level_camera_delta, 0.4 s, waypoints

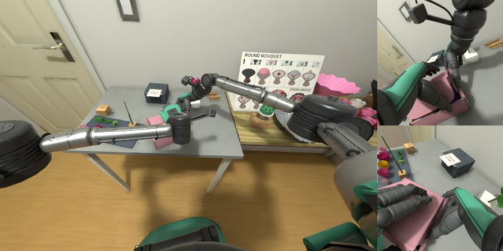R -26 429 445, -25 87 -43, -57 23 79, 68, tips 17 -12 123, 15 99 126, 7 43 74, -10 40 66, -21 39 60. L -34 392 380, 3 92 39, 42 34 -84, 96, tips 15 10 124, 21 -105 124, 4 -107 125, -12 -107 122, -28 -103 103. Base. Camera 489, 3 75 67, 100 -3 0

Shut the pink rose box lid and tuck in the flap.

R501508498500500500485t493508501i500489503m500500500r500500500l500500500 L500499501505500502491t501500500i500512502m500514500r500514500l500509505 B500500500
